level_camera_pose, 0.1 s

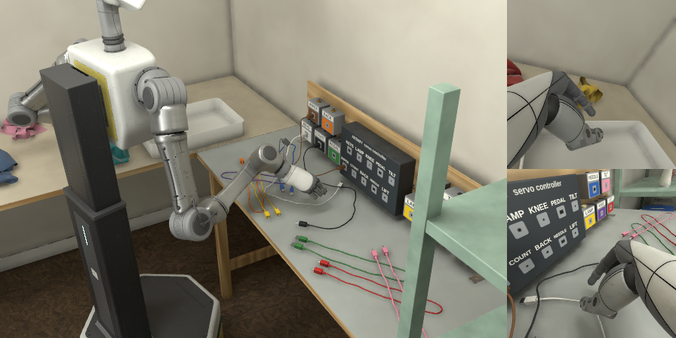R 177 1050 1586, 48 77 43, 67 0 -74, 12, tips 15 31 134, 17 71 135, 7 47 80, -11 43 71. L -470 935 2183, 78 50 37, 43 0 -90, 12, tips 15 -30 134, 17 -71 136, 7 -47 80, -11 -44 71. Base. Camera 1916, -2 52 86, 100 4 0
R544762647548577543567500426012t500500500i500500500m500500500r500500500 L383734796578550537543500410012t500500500i500500500m500500500r500500500 B500500500

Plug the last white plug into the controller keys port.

hold
